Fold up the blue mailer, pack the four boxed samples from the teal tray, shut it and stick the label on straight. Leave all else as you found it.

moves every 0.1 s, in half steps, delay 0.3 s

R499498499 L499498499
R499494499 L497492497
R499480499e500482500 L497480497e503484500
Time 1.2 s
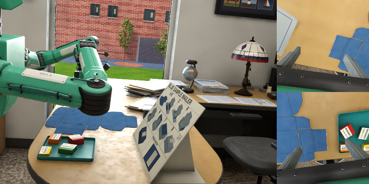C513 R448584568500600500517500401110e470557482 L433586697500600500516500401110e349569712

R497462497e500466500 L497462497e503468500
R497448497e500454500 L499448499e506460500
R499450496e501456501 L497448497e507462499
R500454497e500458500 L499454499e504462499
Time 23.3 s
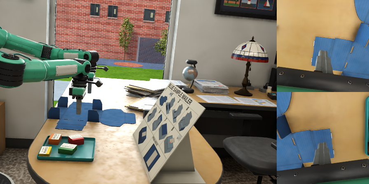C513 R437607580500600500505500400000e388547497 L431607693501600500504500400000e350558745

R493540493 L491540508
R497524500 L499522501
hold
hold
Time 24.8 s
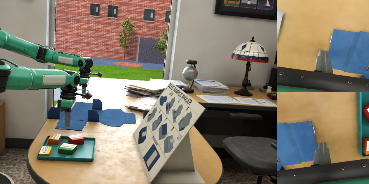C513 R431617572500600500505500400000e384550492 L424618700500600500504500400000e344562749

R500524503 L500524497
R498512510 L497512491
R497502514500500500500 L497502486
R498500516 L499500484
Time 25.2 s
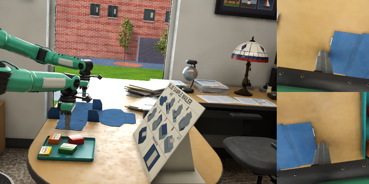C513 R431623572500600500505500400000e384552493 L425623700499600501504501400000e344564747

R500496511 L499498487
R498488510 L499490490
R498478510 L499480490
R498470513 L499470487
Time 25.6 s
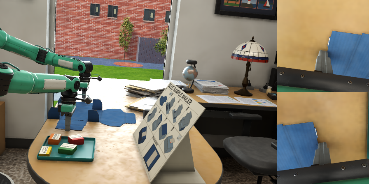C513 R431623574500600499505499400000e385553495 L425624698499600501504501400000e345565746

R497466517 L497466483
R497466520 L499466479
R497468523 L500468475
R497472528 L501472469
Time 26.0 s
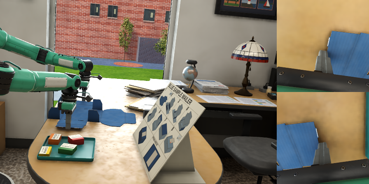C513 R431620575500600499505499400000e386551495 L425620698499600502504502400000e346563746

R497476531 L499476465
R497484537 L501484460
R497494534 L499494465e514500486
R498514507 L499516493e501502499
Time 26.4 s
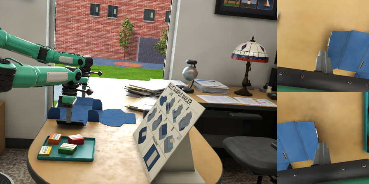C513 R431613578500600499505499400000e388549498 L425613694499600502504502400000e348561745

R499534473 L500530528
R499534453 L498528549
R498522452 L495520549
R498510466 L495510532
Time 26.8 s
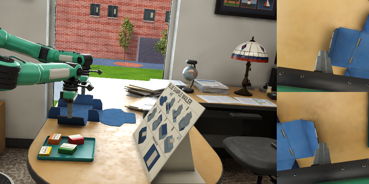C513 R431613581499600499505499400000e388550498 L425614691499600501504501400000e348562745

hold
hold
hold
R501468504500500489535 L496470496500500506535
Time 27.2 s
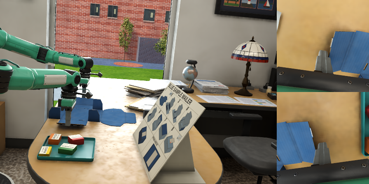C513 R431617573500600500505500400000e384550493 L424618699499600501504501400000e345562748

R501438513502500476500 L497440489500500511500
R491420528502500462500 L509420469498500518500
R475428546502500453500 L522424451498500524500
R456452567502500451500 L542450431500500525500
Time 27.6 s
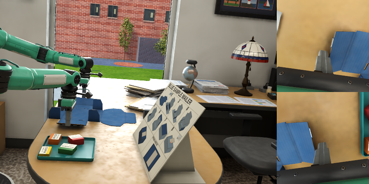C513 R432613574505600500505500400014e384548492 L424614699497600501504501400012e347560747

R439482581502500453500 L557482417501500524500e592466394
R432500585504500455500 L565500412500500523500e594458378
R431504584504500458500 L566500416500500520500
R435500577503500460500 L556500423500500517500
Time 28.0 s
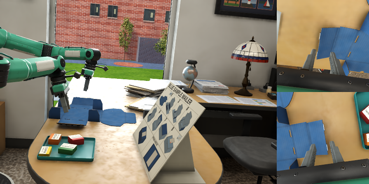C513 R425601585537593502505500400035e386547495 L431602687480598499504500400035e363554731

R444498566502500465500e535532583 L548500434500500514500
R455498552502500473500e533510574 L536502451500500511500
R467500538502500482500e529492561 L526502464500500508500
R481500521500500489500e518490536 L512500480
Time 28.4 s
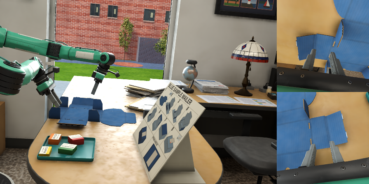C513 R412602601563578503505500400035e394555511 L444602671466594499504500400035e378548705

hold
hold
hold
hold
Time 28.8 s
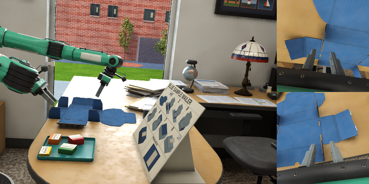C513 R406602608572569504505500400035e397554519 L449602664460592499504500400035e382546692

hold
L496498501
L494498503
R500500500
hold
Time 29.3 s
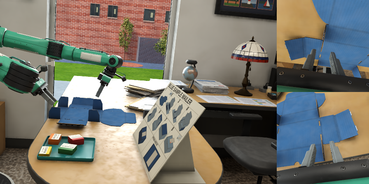C513 R406602608572570504505500400035e397554519 L449603664461592499504500400035e381546692

hold
R497498500
R497508503e503496503 L496510501
R498528507499500501500e508490514 L496528504
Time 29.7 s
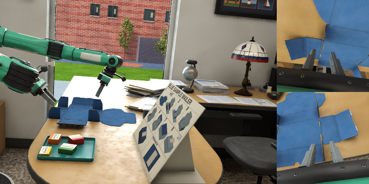C513 R406602608572570504505500400035e397554519 L449603664461592499504500400035e381546693

R501542510e511486520 L496542507
R501548507e511484520 L497546506
R499544501e507490516 L496542501
R496536499 L496536499
R496522501 L496522499
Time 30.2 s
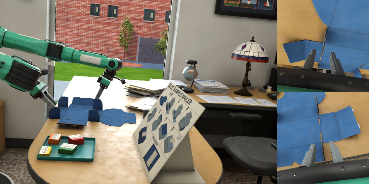C513 R407609609571570503505500400035e399552523 L449609665461592499504500400035e381550691

R497510500
hold
hold
hold
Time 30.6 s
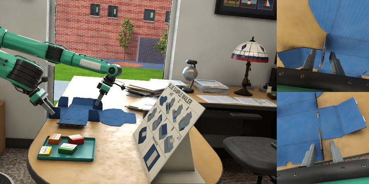C513 R407616609571570503505500400035e399553524 L449616665461592499504500400035e381552689

hold
R499496501500500500465 L496496501500500500465
R499494501 L496494501
hold
R499496501499500501500 L497496500500500497500
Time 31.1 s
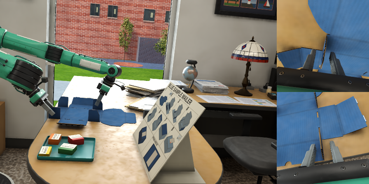C513 R407616609571570503505500400032e399553524 L449616665461592499504500400028e381552689

R500498497498500513500 L496498504502500487500
R504498499497500528500 L493496504503500477500
R509496497496500542500 L489494505502500465500
R511494497495500552500 L487494504502502456500
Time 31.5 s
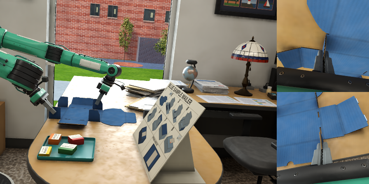C513 R408615609567574504506500400002e399552523 L449615664465594498504500400002e380553693

R517494497495500561500 L486494505502502451500e456512607
R520496497495502566500 L484494504504502446500e453508598
R523498498493502568500 L480494503502502445500e452510588
R523500498495502566500 L479496501502502445500
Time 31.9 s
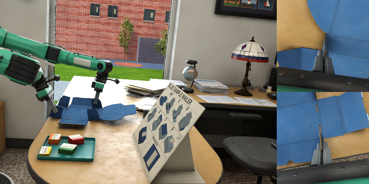C513 R410614610540592502506499400003e399545518 L446614665491600500505500400003e372556715

R524506499495504566500 L479498501502504448500
R524510499496504565500 L480500500502504448500
R523516498495502564500 L480502500504504446500
R523520498493502562500 L480502500504502446500
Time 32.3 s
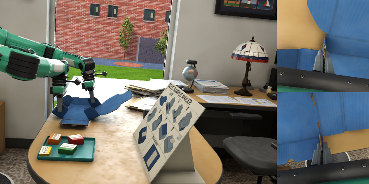C513 R414612610492600499507500400003e400544520 L443613665530595502505500400003e362559731

R520526497493502559500 L482504501504502449500
R514528497495502552500 L483506500504504455500e461532523
R504526496495502532500 L489504500503504472500
R496522496497500511500 L494502500502502490500
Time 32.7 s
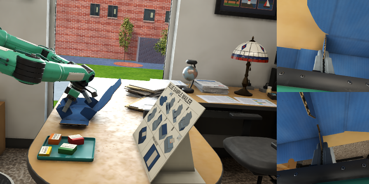C513 R419612610447585497506500400003e402550532 L439614665564577503505500400003e352565740

hold
hold
R490516496497500500540
R490514496497500500540
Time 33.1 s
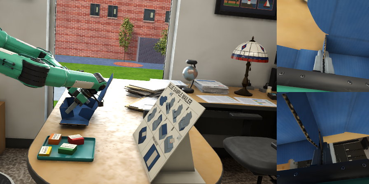C513 R421613610435576497505501400002e402553538 L438614665573568502504499400002e348568742

R492508497499500499540
R499492499497502494540
R497474500496508479540
R494454500495514463540
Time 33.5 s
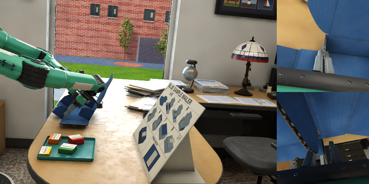C513 R420615610435576496505500400050e402554538 L438614665573568502504499400002e348568742

R493438498491522453500
R492438500489530452500
R493454501491546459500
R494474503493562467500
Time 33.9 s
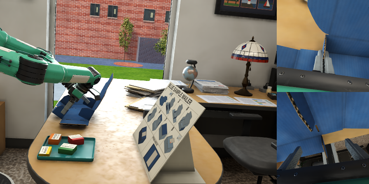C513 R419607610454589498495495400110e402546529 L438614665573568503504499400002e348568742

R496486501493572473500
R496490501493574476500
R496494501495576477500
R496496501496576476500
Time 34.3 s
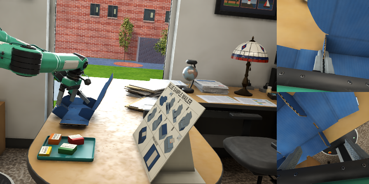C513 R418601610479598505454495411110e400539520 L438614665573568503504499400002e348568742

R497498500496576476500
R497500497496576479500
R497506497498576477500
R497512497498570477500
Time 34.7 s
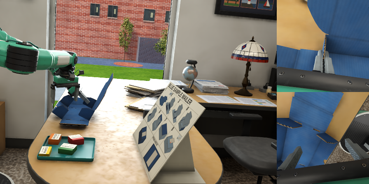C513 R418600611500600507415504448110e399536516 L438614665573568503504499400002e348568742

R497524497497546483500
R500532497499522490500
R514520500 L499500499
R528502500500502500500
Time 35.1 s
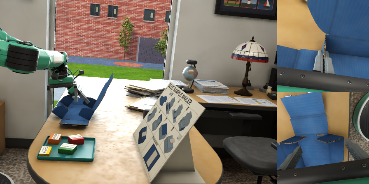C513 R418603610518598501402518492110e400537517 L438614665573568503504499400002e348568742

R538494502498500507500e505490511
R541496502498500513500
R541502502500500517500
R534510501500500517500
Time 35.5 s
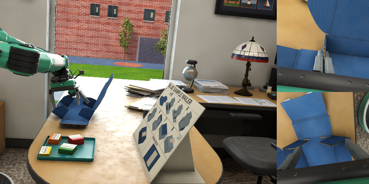C513 R423605610517599500402517495110e400538519 L438614665573568503504499400002e349568742

R523514500500500511500
R511516500500500506500
R504516499
hold
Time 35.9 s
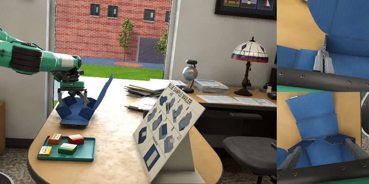C513 R429606611505600500400505495110e401538522 L438614665573568503504499400002e349568742

hold
R509516497500496500460 L499498499503500500538
R516520499501490504460 L499496499
R510524502500492503460
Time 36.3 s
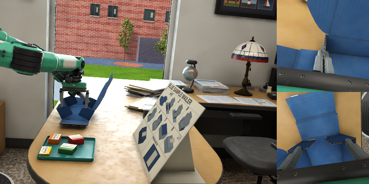C513 R430606611502600500400502494110e401539523 L438614665573568503504499400002e349568742

R501526501499496501472 L499492501500502503500
R497522503 L491472503500500511500
R497520503 L483450503498496524500
R497520503 L475438502498494538500
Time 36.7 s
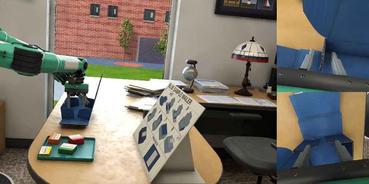C513 R432608611501600500400501490050e402540524 L438614665572569503504500400040e349567742

L464438509496494551500e530438496
L461452535496494557500
L462468564496496559500
L465484590495498558500
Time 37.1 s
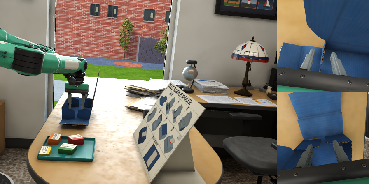C513 R432608612501600500401501490050e402540525 L433603666553585504507500400040e353558742

L469494606495498552500
L476510610495500541500
L480524606495500527500e461496535
L487540590496500507500e453504537
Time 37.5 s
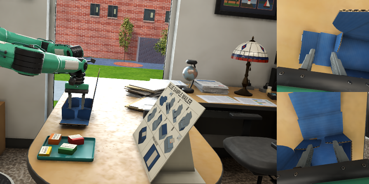C513 R432608612501600500401501490050e402540525 L425598682517599502509500400040e350551747

L495548575496500490500
L498546555497500486500
L499534540497500489500
L500518520
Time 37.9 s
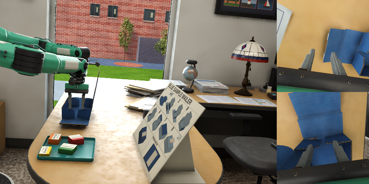C513 R432608612501600500401501490050e402540525 L422606702509600498508497400040e340552755

L501504507500500497500
hold
hold
hold
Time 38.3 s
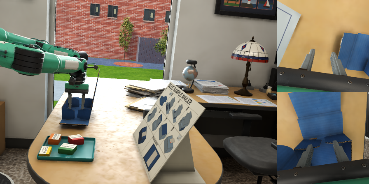C513 R432608612501600500401501490050e402540525 L422611707514599496508495400040e335553758

hold
L501500496
L503500494
L503500497
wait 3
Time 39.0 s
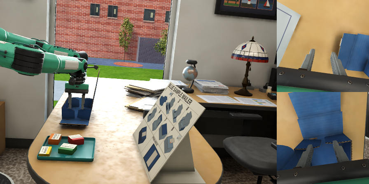C513 R432608612501600500401501490050e402540525 L423611707514599497508495400040e336553758

L500522497
L502544493500502500500
L500550489
L502536484497502500500
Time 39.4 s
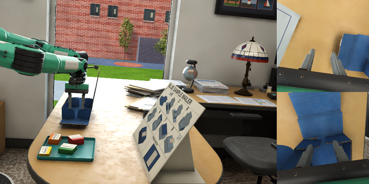C513 R432608612501600500401501490050e402540525 L423612707514599497508495400040e336554757

L502516479490502498500
L502496470482502498500
L503482463476502498500
L503478460473504498500
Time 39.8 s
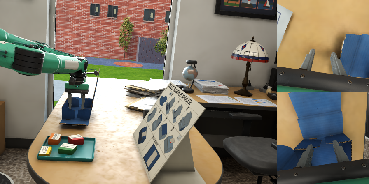C513 R432608612501600500401501490050e402540525 L423620704514599493506492401040e336558756

L504482455476504498500e503504497
L504488452483502500500
L505494453492502500500
L503502460
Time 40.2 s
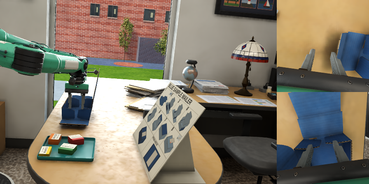C513 R432608612501600500401501490050e402540525 L424616697515596476504475403040e335559756

L502516476501500499500
L500524489
L500512492489502500500
L500490486475504500500
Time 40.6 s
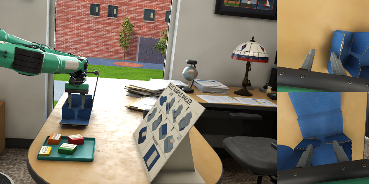C513 R432608612501600500401501490050e402540525 L425617689516595473504472404040e337561754

L502472479469504497500
L503462469469504497500
L505462456469504497500
L505466448470504498500
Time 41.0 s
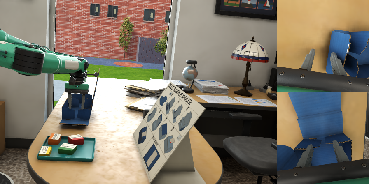C513 R432608612501600500401501490050e402540525 L425616687516590459502459409040e335563755

L505472442479504498500e514510486
L505478439486502500500e522506482
L505484436e527504479
L504494438500500500500
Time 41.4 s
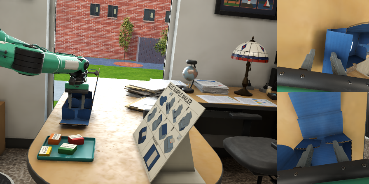C513 R432608612501600500401501490050e402540525 L426609678516580442498441419040e335565753

L504504446510500499500
L502512456521498502500
L501518469534494503500
L500520480547492502500
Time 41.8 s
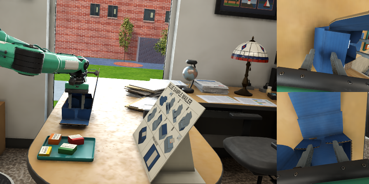C513 R432608612501600500401501490050e402540525 L427607665516580442498441419041e341566749

L503520489555492494500
L507518496558490480500
L515520504552486456500
L522522512542486437500
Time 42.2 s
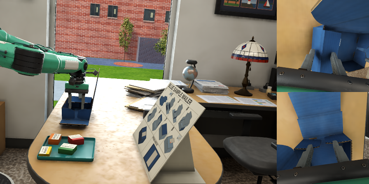C513 R432608612501600500401501490050e402540525 L427610661518593469502468405041e351561743

L525522515531488428500
L522518515521490432500e479540501
L514508509511494456500e484526501
L506502506505498482500
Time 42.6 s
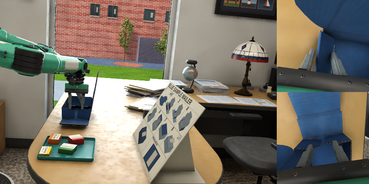C513 R432608612500600500401500490049e402540525 L431614662555583500506497400041e352563741

hold
hold
L501504507501498501468
L501504510
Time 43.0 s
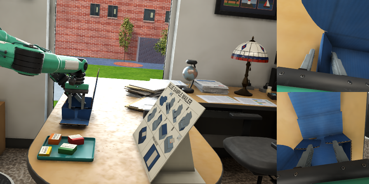C513 R432608612500600500401500490049e402540525 L433615663571570505508500400041e350566741

L503504514
L501508510
L501518507
L501530504501500501500
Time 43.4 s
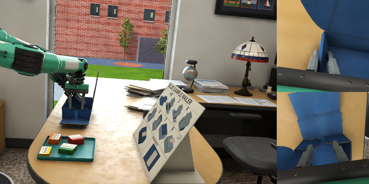C513 R432608612500600500401500490049e402540525 L433615664571571505508500400016e349566742

L503542503
L501546501
L500540500
L500536500500502500497
